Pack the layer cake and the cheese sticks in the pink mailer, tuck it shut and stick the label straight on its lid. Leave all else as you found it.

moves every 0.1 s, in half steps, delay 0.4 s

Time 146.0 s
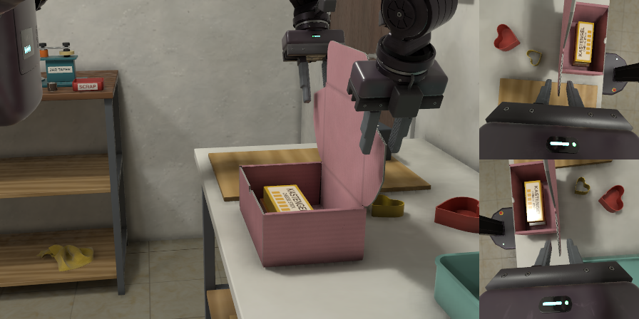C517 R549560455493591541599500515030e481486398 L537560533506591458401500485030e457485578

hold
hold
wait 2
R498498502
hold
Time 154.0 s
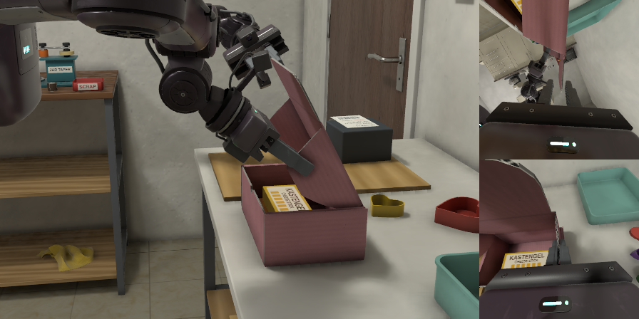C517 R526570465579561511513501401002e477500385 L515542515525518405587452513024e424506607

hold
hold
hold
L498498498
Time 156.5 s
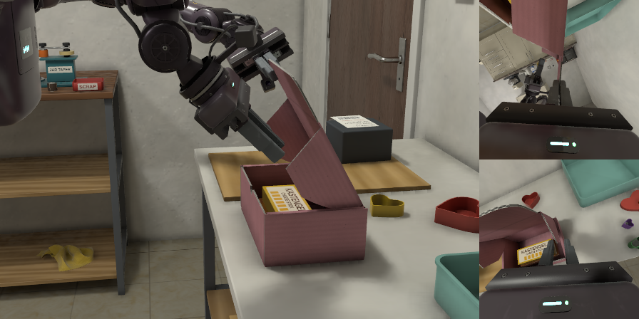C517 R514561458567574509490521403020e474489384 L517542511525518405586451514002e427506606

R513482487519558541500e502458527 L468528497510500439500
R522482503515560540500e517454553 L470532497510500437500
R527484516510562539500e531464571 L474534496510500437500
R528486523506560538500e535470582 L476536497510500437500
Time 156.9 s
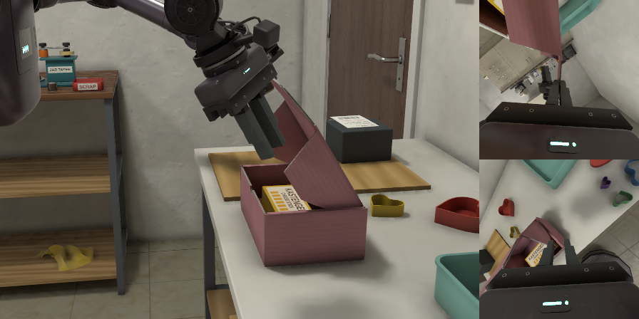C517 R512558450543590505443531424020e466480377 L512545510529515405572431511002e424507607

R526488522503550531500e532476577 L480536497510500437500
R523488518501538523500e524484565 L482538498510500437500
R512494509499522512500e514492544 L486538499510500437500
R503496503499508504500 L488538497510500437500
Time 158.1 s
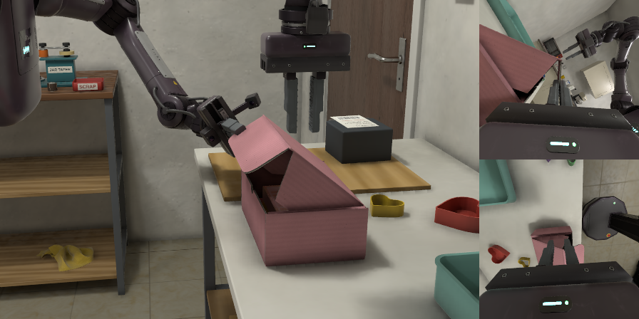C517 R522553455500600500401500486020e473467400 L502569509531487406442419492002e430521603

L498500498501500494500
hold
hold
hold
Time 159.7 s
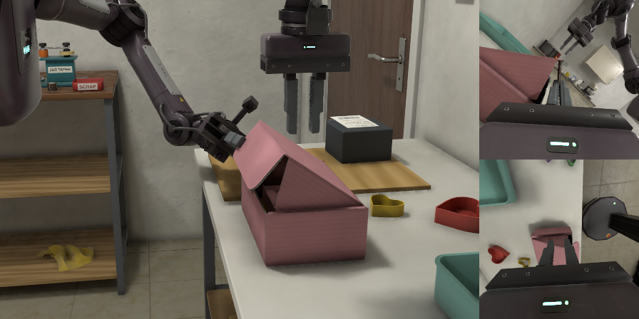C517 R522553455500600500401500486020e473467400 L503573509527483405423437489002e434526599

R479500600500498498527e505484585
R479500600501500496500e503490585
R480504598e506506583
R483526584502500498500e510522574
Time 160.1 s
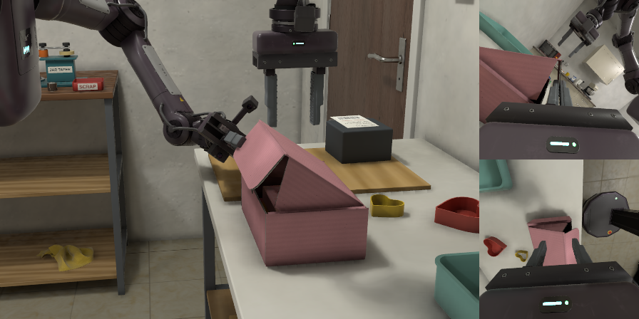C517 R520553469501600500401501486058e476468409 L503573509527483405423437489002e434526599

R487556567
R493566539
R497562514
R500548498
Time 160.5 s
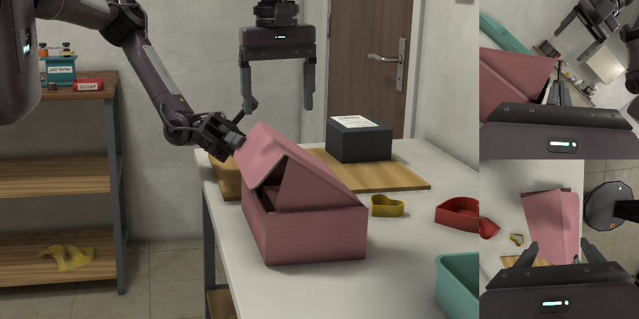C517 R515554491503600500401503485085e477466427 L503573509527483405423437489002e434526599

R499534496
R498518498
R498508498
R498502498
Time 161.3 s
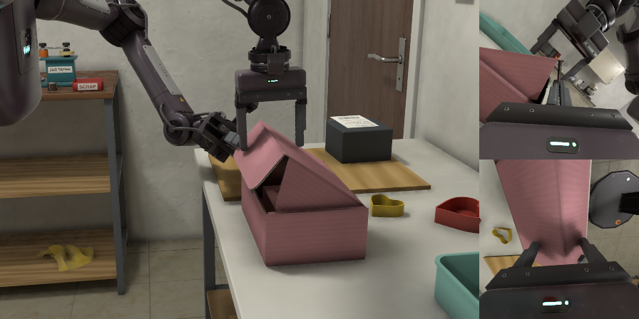C517 R514572502503600501401503485085e481477437 L503573509527483405423437489002e434526599

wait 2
R498500498 L498498498
hold
L497500505
L490502526
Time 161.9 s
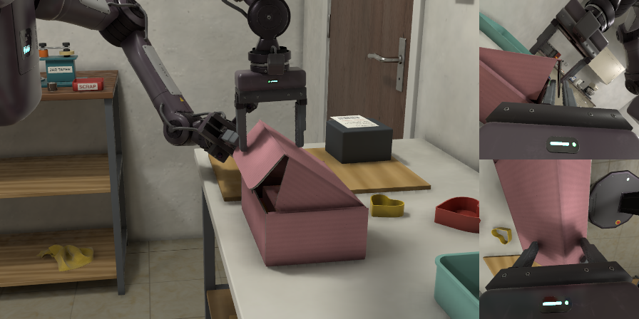C517 R514572502503600501401503485086e481477437 L502572509527483405423437489013e434526599

L486502550502500498500
L499492566509500496500
L524482567521502490500
L556480552535506481500
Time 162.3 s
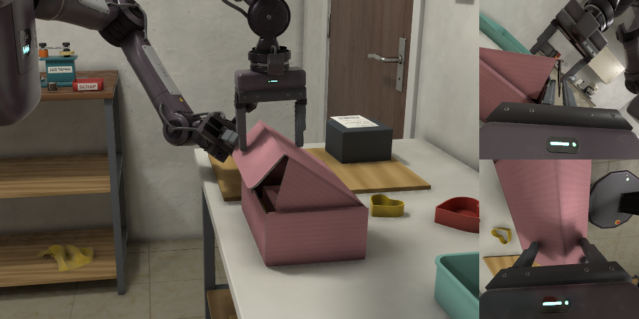C517 R514572502503600501401503485086e481477437 L502573511527483405423437489013e434526599

L578484534547510476500e530446497
L587498516551512473500e548452478
L587514508552516471500e570458465
L588522502552520471500e582464447
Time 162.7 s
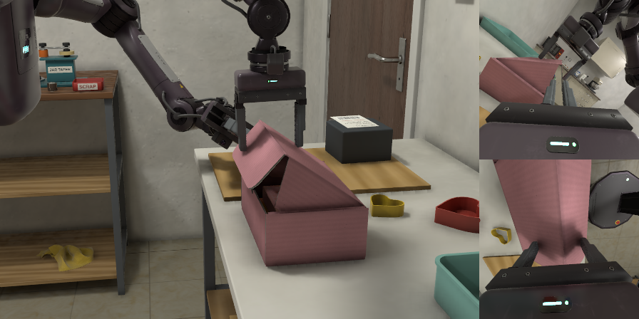C517 R514572502503600500401503485086e481477437 L505571525525493404419443483013e429522603

L588526500551522473500e587470434
L591528496549524474500
L584532484542522479500
L557542456528516486500
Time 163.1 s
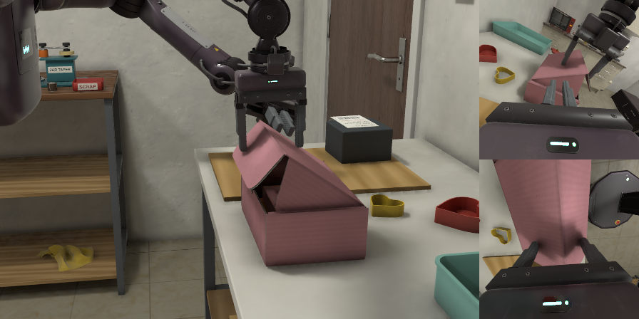C517 R514572502503600501401503485086e481477437 L524572529516525405407470476013e439511599

L527552434516510491500
L507548436
R500502498 L496534448
R508506500500500502500 L492524461
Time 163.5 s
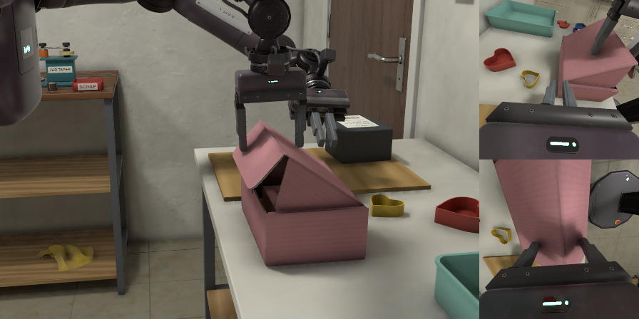C517 R514572502503600501401503485086e481477437 L544579527508553416401494487013e458506582

R516512500499500506500 L494516474
R520516501498500508500 L493510484
R516518502498500508500
R508520500500500498500
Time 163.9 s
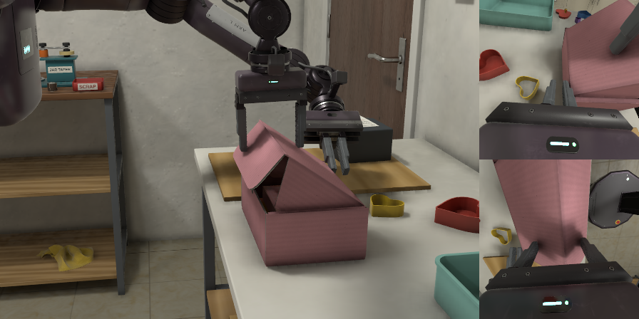C517 R514572502502600500401502485086e481477437 L546588514507557418401497490012e464511571

R502524498502500490500
R497526497504500484500
R495528497503500480500
R493528496503500478500
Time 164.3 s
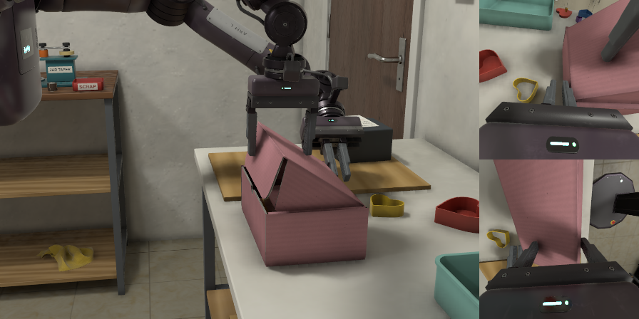C517 R518576502497600499401497485086e482480442 L546590513507557418401497490012e465512570

R493524496504500482500
R489514495503500488500
R485504494502500492500
R481496496502500490500
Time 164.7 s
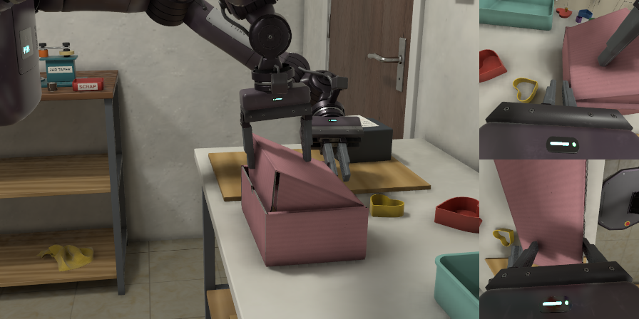C517 R517580502511599501402511485086e483481438 L546590513507557418401497490012e465512570

R481488496502500492500 L494494501
R489474495500500500500 L499486514
R497460497498500510500 L504478528
R498446500496500516500 L506474534
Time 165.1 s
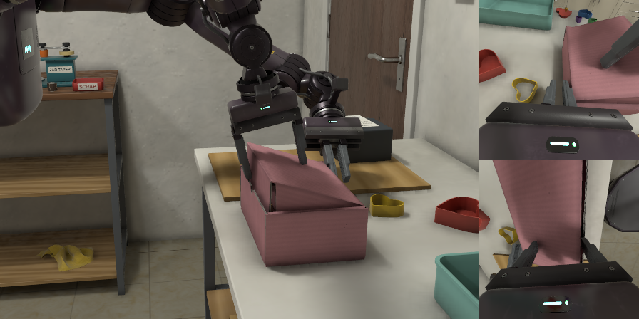C517 R516582502522598503404522485086e483481435 L546590512506557418401497490013e465512570

R498442500498500516500 L505476534502500500500
R498452498499500512500 L503478530
R497470497498500508500 L504482519
R497484497499500506500 L500488508
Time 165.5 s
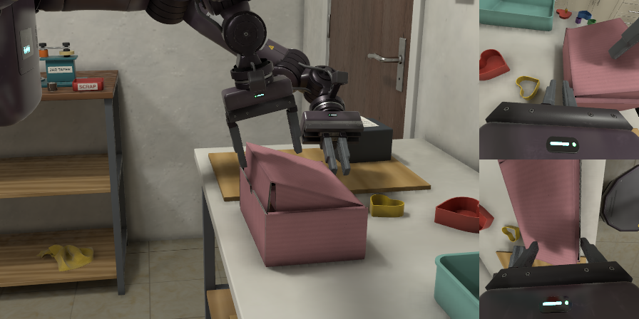C517 R514575501519598503403520485085e482478433 L546587516507557418401497490013e464512571

R498492498 L497494503
hold
hold
R515504481 L495494523499494504526
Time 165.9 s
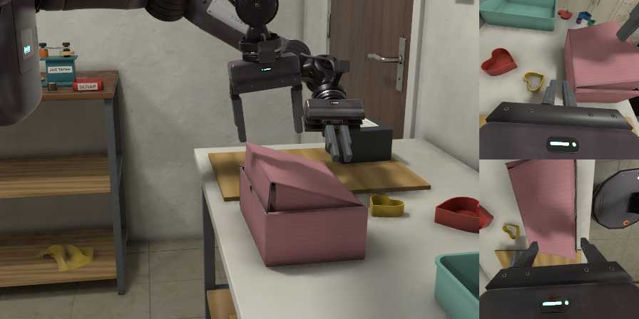C517 R514567502511599502402511485085e481474433 L548583522506557418401497490013e463510573

R533510464 L492492554496486509500
R545516455500500502500 L492490578491470521500
R547522455499498504500e506512491 L492490590485456531500
R528534467 L491488592481450537500
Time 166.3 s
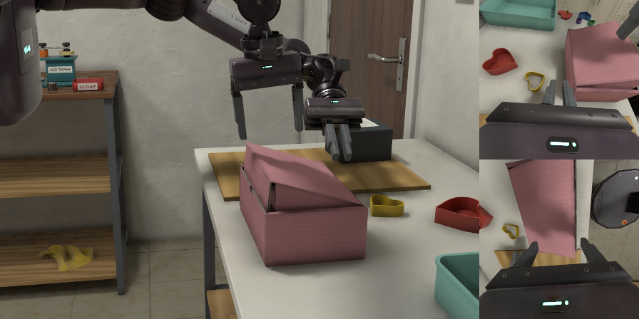C517 R514566501510599502402510485085e481474434 L548583523506557418401496489013e463510573

R504544482 L491488586479448536500
R492546492500500500500 L494488581476446533500
R491542494 L497490577474448533500
R493536494 L497490575472448531500
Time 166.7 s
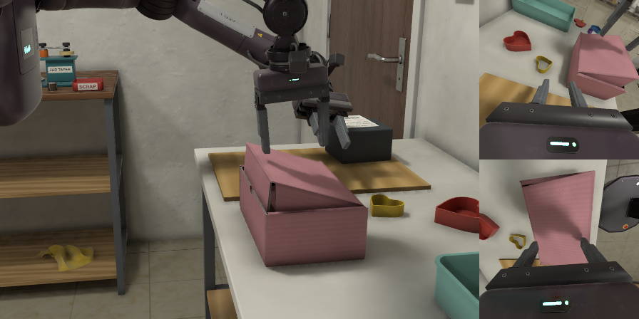C517 R524571492508600501402508484085e482476430 L547581542518552417409476465039e457510583

R495528495 L498490573469448528500
R497522495 L497488575468448525500
R497518497 L497488577466446525500
R497512497 L497488577464446523500
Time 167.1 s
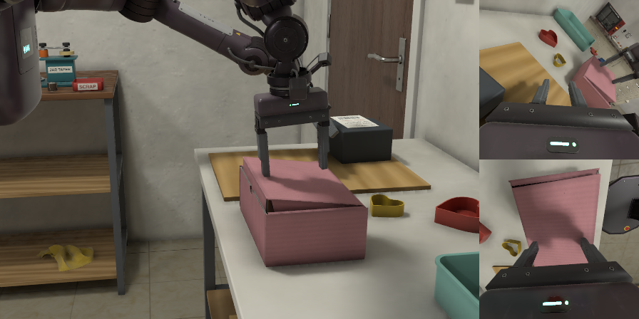C517 R523580491508600501402508484085e484481429 L546579560539544419439446442039e445513594

R497500497 L496488579463448518500
R497476495 L497488584461448516500
R499450494500494498500 L496488587462446514500
R501442486499474496500e485458494 L495486593460448511500
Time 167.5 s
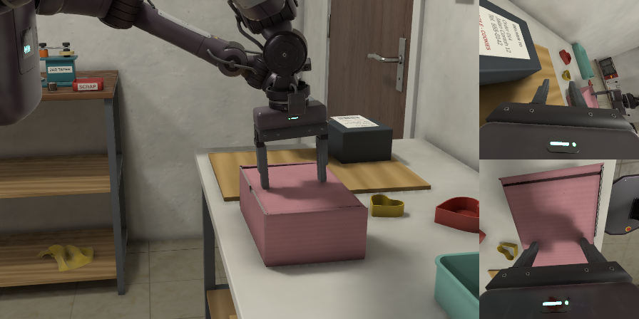C517 R523585491508600501402508484085e485484429 L546577578563534430477422442039e432517602

R501450476495452495500 L496488600461450508500
R505464470494440492500 L509504594468458505500
R508478467494438492500 L523520579477470503500
R508488463494438492500 L534530539487484501500
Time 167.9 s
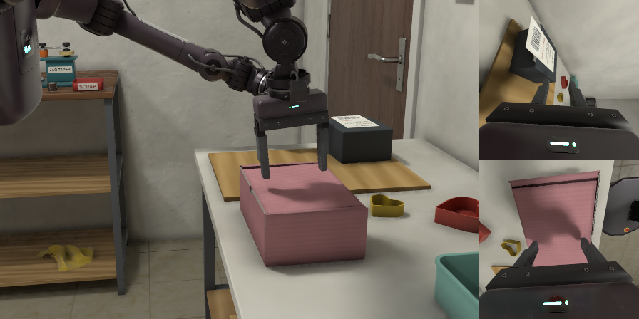C517 R523578490509600502403509480085e484481428 L546575597583526451508407464039e420522606

R506492464494438492500 L534530502
R504494464492438490500e497496470 L519516488
R504496464490438490500e502510466 L504502493
R504496464490440491500e501508469
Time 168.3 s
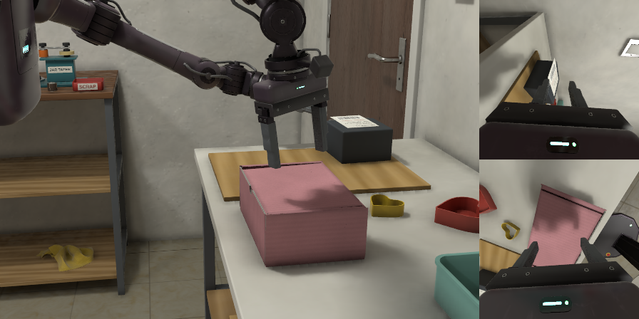C517 R524572484514599502422512439085e480472424 L549578617594520471518402489039e419527605

R506496464488440491500e499508467
R507496461488438491500e497506467
R505498458488440491500e496510462
R506496464490454491500e495506470
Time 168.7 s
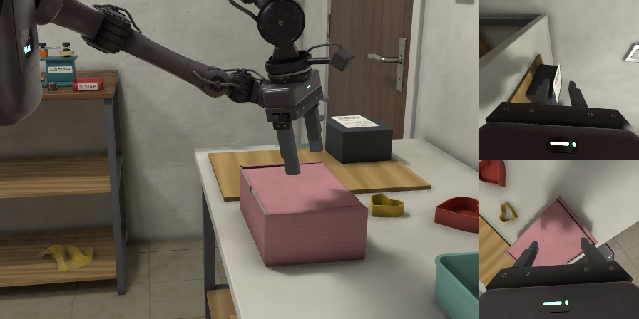C517 R526571477519598503460511409085e479470416 L553581616594520472518402490039e424531602

R504498472493468494500
R502498482497482497500
R500498492498492500500
R499498496
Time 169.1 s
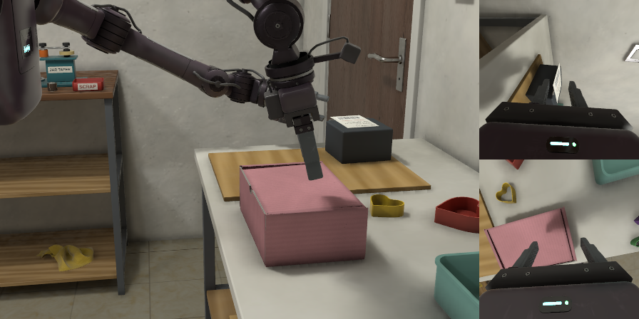C517 R528570468524597504504503400085e478471407 L553581616594520472518402490039e425531602

hold
hold
R497500497500500500460 L513502489
R497500497500500500460 L529508482
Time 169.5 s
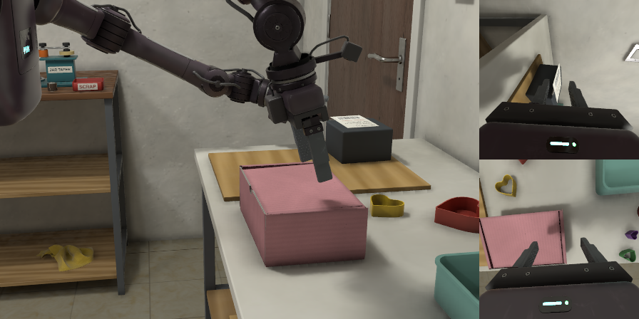C517 R529570466526597504516500401085e476471404 L553581616594520472518402490039e425531602

R498500498500500500460 L534508479
L529502482
R498498498500500498460 L517498488
R497498497500500498460 L506496493
R497498497500500500467
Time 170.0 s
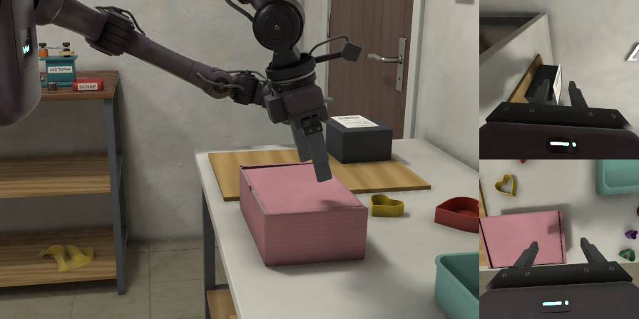C517 R528570466525597504516500401085e476471404 L556582615594520471518402490039e428533600

hold
hold
hold
hold
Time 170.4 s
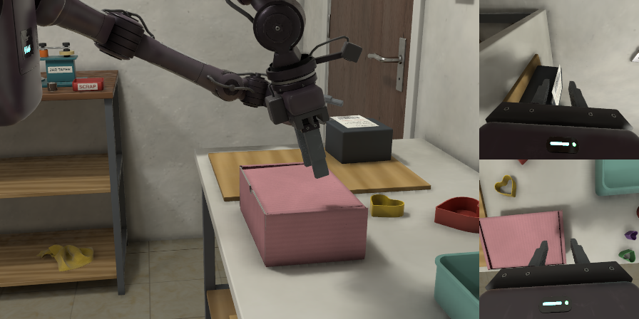C517 R529570465526596504516500401045e476471404 L561583613594520472518402490039e433534597

hold
L497496497500500500461
hold
hold
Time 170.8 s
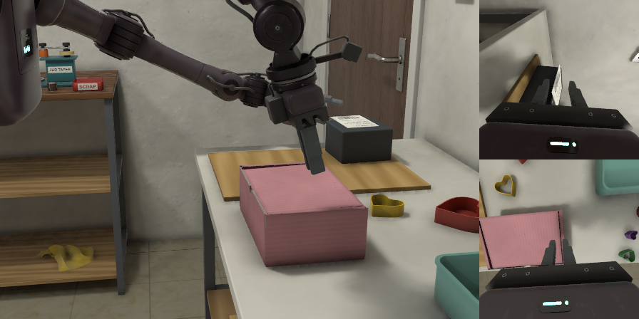C517 R529570465526597504516500401012e476471404 L561583613594520472518402490039e433534597

hold
hold
hold
hold
hold
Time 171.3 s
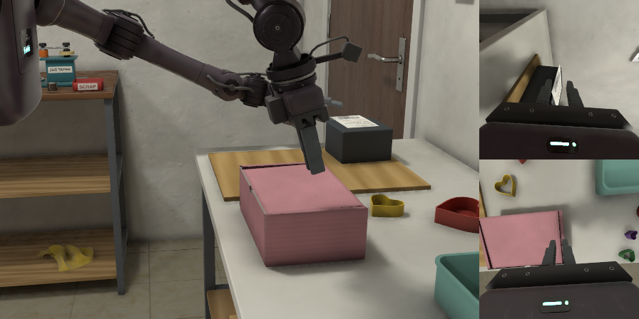C517 R529570465526597504516500401012e476471404 L561583613594520472518402490022e433534597

L496482499
L495456503
L491428502
L486408491
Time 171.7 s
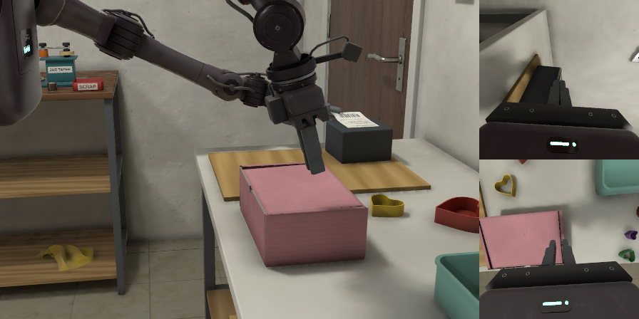C517 R529570465526597504516500401012e476471404 L561583613594520472518402490000e433534597

L477418464500500498500e460452532
L468452427
L463482401502502498500
L463496395505504497500
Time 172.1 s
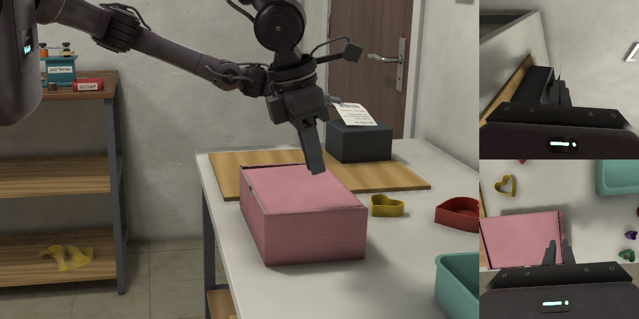C517 R529570465526597504516500401012e476471404 L561575613594520472518402490000e429529601

L463498395505504495500
R498498500 L463500395505504497500
L463500395505502497500
L463500395505502495500
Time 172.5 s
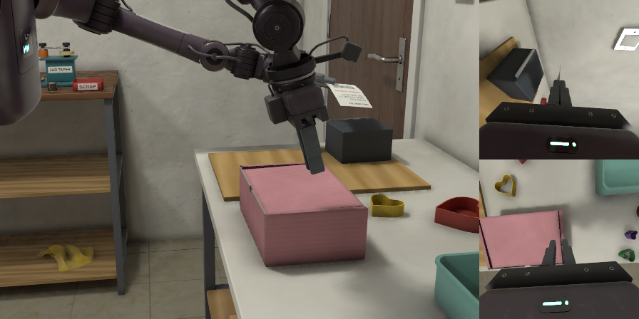C517 R529570465526597504516500401012e476471404 L554563600594519472517402489000e418521607

L461500395505504495500
L461500395505504495500e509504498
L463500395505504495500
L464500395507504497500
